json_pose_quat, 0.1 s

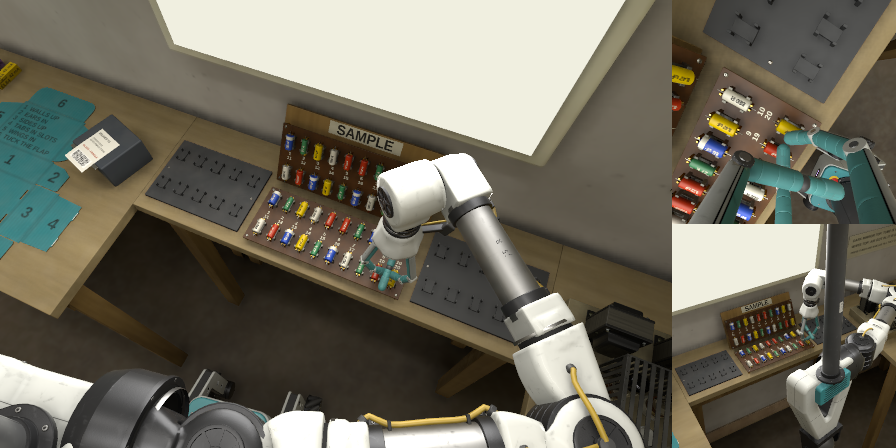R 437 -339 43, 0 1 -100, -99 16 0, 33, tips 0 53 154, 6 3 200, -8 4 200. Base. Camera 95 -334 873, 45 13 -88, 24 -97 -2
{"arm": {"position": [0.437, -0.339, 0.043], "rotation": [0.001, -0.647, 0.762, 0.002], "gripper": 0.033, "thumb": [0.000, 0.053, 0.154], "index": [0.006, 0.003, 0.200], "middle": [-0.008, 0.004, 0.200]}, "base": [0.000, 0.000, 0.000]}

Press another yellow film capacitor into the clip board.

{"arm": {"position": [0.436, -0.349, 0.034], "gripper": 0.032, "index": [0.006, 0.003, 0.199], "middle": [-0.006, 0.003, 0.199]}}
